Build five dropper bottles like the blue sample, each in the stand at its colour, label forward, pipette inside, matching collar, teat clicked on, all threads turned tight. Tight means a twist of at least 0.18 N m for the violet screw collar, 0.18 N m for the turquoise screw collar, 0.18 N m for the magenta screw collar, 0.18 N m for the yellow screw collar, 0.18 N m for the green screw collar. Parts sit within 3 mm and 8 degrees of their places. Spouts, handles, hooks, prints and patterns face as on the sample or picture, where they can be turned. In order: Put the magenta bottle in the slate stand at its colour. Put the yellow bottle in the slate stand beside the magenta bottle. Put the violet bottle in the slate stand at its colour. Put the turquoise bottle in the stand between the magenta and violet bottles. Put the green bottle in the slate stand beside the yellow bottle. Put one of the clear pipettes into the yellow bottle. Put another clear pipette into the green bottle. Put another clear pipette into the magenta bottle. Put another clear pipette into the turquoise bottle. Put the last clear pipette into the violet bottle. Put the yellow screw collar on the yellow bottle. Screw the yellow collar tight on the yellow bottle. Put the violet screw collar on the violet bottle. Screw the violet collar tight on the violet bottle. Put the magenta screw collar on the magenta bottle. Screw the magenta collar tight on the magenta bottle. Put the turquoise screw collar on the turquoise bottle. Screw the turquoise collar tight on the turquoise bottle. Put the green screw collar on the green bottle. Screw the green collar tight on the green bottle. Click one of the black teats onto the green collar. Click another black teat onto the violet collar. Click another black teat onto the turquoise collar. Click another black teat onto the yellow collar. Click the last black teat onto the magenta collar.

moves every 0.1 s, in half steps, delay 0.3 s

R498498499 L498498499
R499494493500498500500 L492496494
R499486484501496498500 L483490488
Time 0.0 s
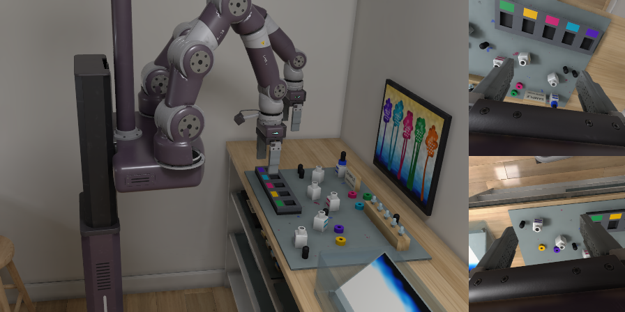C523 R528653608499600499474500597094e496537590 L553652693499600500474500597094e499553679

R497468468501492498500 L465480475501504498500
R497450448501488498500 L445470462501506498500
R499436431502484496500 L429460450501506498500
R499428420500480496500 L418454443501506498500
R498428422500478496500 L415454441501506498500
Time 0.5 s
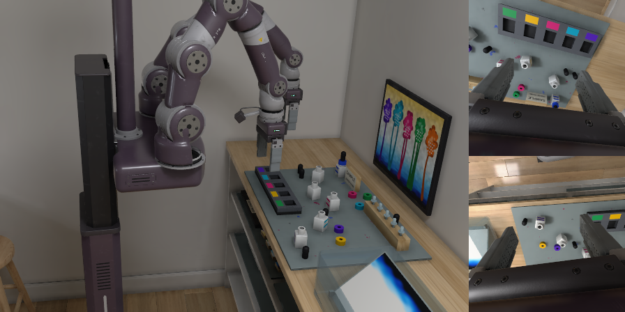C523 R528649604500600500470500595094e493535587 L548650690500600500476500597094e496549677

R498432428500480496500 L415454441499508497500
R499446445499486497500 L415454441498508499500
R500464462498492499500 L415454441498508499500
R500480480498494499500 L419456445500508500500
L426460451500506500500
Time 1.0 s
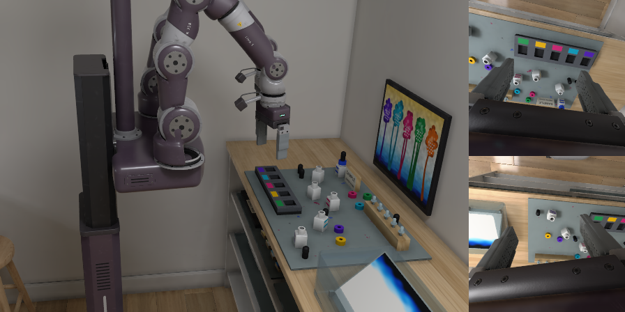C523 R528631585504600503454499589094e475529575 L527638674503600501482500598094e476536669

L441468460500504500500
R500500500 L462480474
L480488486497502501500
L492496494
hold
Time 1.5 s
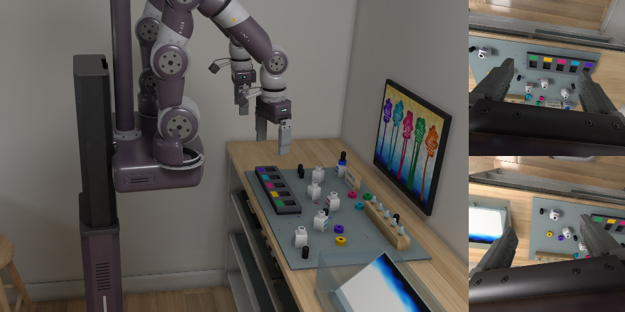C523 R528628581504600503451500587094e471528574 L508628661505600502487499599094e450529665

L500498500
hold
B503503499
B510512496
B519523492
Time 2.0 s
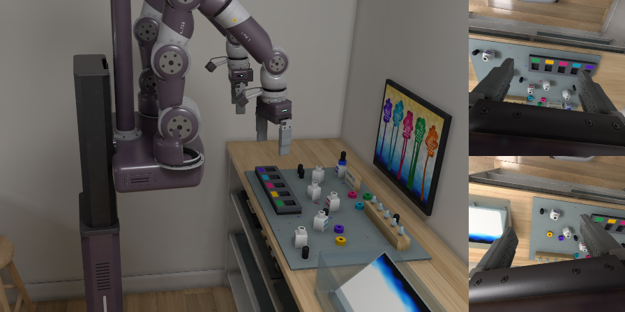C523 R529628581504600503451500587094e471528574 L508627660505600501487500599094e449529665

B527533489
B534540486
B538545485
B540546484
B537543485
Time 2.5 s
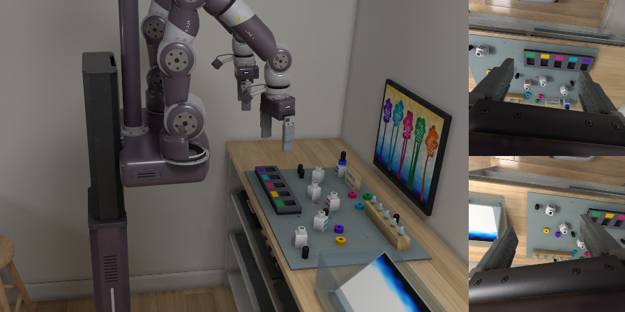C523 R534628594504600503453500588094e477528589 L516627673505600501490500600094e458529680

B533538487
B525530490
B516520493
B507508497
hold
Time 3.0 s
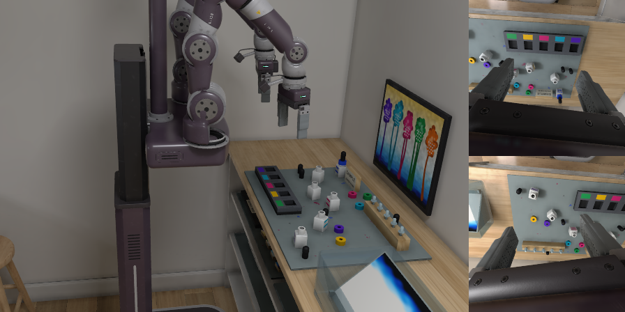C523 R547628616504600502458500591094e488528612 L532627696505600500495500600094e473529704

hold
hold
hold
hold
hold
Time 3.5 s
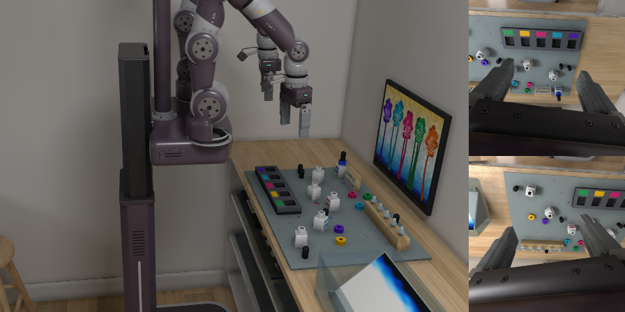C523 R547628616504600503458499591094e489528614 L533627696505600501496500600094e475529706

hold
hold
hold
R500506500e500508500 L500506500e500508500
R499520502e500522500 L499520502e500522500
